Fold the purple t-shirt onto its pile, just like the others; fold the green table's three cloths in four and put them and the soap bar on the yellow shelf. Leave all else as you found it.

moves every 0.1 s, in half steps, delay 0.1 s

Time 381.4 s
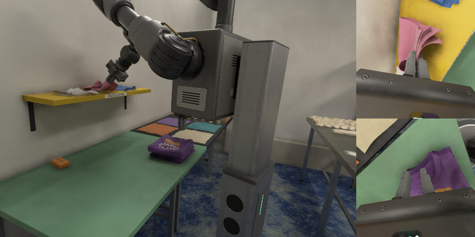C513 R510588557500600500568500427022e547487593 L405524526435571527565570471004e432441460

L508514497501500506500
L504508496502500504500
hold
hold
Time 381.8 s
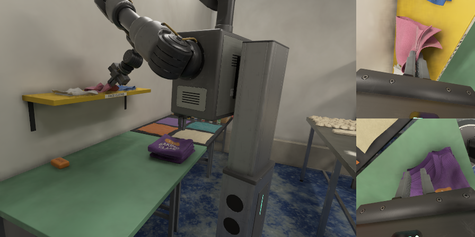C513 R510588557500600500568500427022e547487593 L406526525432568528562573472004e434442462

hold
hold
L500500500500500500520
hold
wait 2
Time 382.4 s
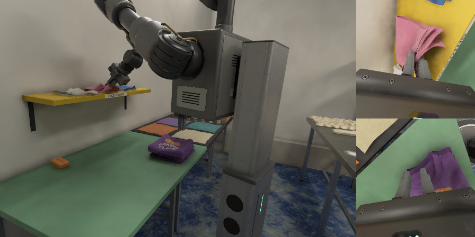C513 R510588557500600500568500427022e547487593 L406526525432568528562573472015e434442462

hold
hold
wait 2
L509496495
L519490492
